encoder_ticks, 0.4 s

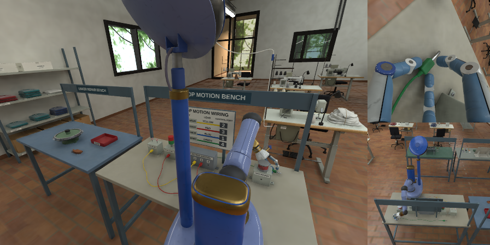R joints 8 60 9 80 121 -67 18, 568 -198 880, -15 -69 -71, -93 -15 34, 29, tips 0 -22 146, 20 12 147, -20 13 146. Torso joints 581. Base. Camera -483 -64 1604, 84 40 -37, 42 -91 -5
2141,2728,2148,2960,3425,1290,2253,29,0,-22,146,20,12,147,-20,13,146,581,0,0,2048

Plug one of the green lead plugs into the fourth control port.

2143,2733,2148,2957,3427,1289,2249,0,0,-4,139,-4,-2,135,3,-2,135,580,0,0,2048
